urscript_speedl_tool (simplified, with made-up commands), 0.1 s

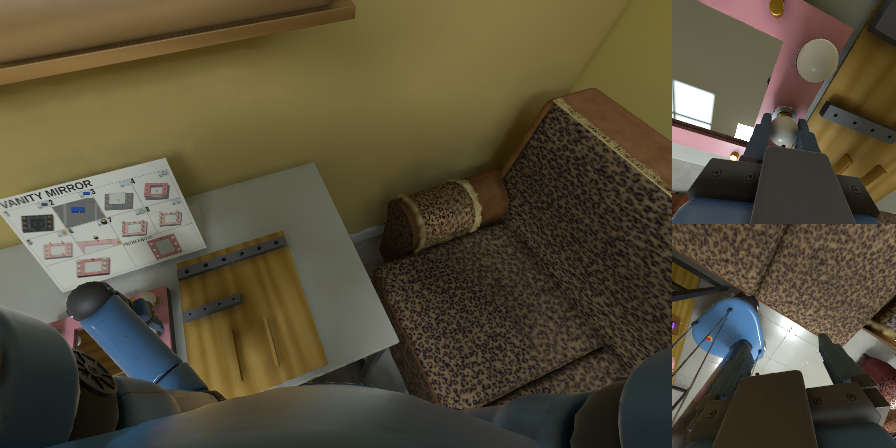R 510 768 -92, 0 100 0, 90 0 -44, 94. L -474 809 199, 0 100 0, 84 0 54, 36. Base. Camera 884, 0 84 54, 100 0 0

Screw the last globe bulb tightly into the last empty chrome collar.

right: speedl(in_tool([0.000, 0.000, 0.000, 0.00, 0.00, 0.00]), a=5)
right: rq_move(0)
left: speedl(in_tool([0.000, 0.000, 0.000, 0.01, 0.00, 1.95]), a=5)
left: rq_move(172)
set_base([0.000, 0.000, 0.00])
